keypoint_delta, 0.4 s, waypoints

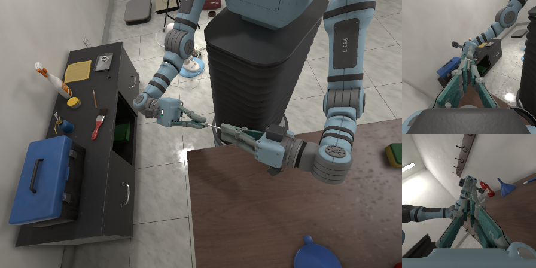R -67 495 303, 84 -22 -50, -23 68 -70, 4. L 12 474 256, -84 22 50, 55 38 75, 6. Camera 661, -11 88 47, 99 13 0

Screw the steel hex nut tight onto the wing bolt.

R500500500499504497501497503 L500501499496519486504482516
